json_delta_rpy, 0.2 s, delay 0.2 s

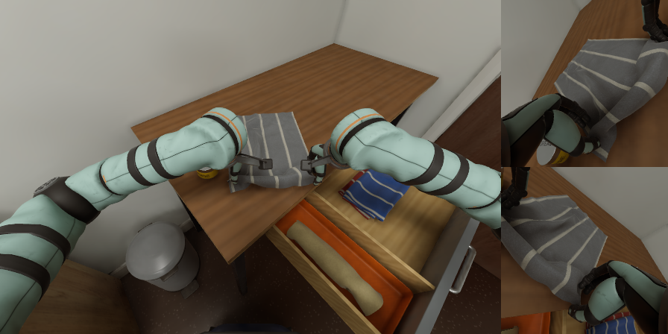R 506 -157 143, -12 0 -99, 99 0 -12, 28, tips 13 19 104, 18 60 105, 4 60 105. L 508 37 144, -12 0 -99, -99 0 12, 26, tips 13 -20 104, 18 -59 105, 4 -59 105. Base. Head 0 36. Camera 214 -1 530, 64 0 -77, 0 -100 0

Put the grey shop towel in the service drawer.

{"right": {"position": {"x": 2.2, "y": 0.6, "z": 10.8}, "rotation": {"roll": 0.1, "pitch": -1.3, "yaw": 0.0}, "grip": 0.45, "thumb": {"thumb_x": -0.1, "thumb_y": -1.5, "thumb_z": 0.0}, "index": {"index_x": 0.0, "index_y": 1.5, "index_z": 0.0}, "middle": {"middle_x": 0.0, "middle_y": 1.8, "middle_z": 0.0}}, "left": {"position": {"x": 2.0, "y": -0.2, "z": 10.5}, "rotation": {"roll": 0.0, "pitch": -1.3, "yaw": 0.0}, "grip": 0.45, "thumb": {"thumb_x": 0.0, "thumb_y": 1.0, "thumb_z": 0.0}, "index": {"index_x": 0.0, "index_y": -1.9, "index_z": 0.0}, "middle": {"middle_x": 0.0, "middle_y": -1.6, "middle_z": 0.0}}}
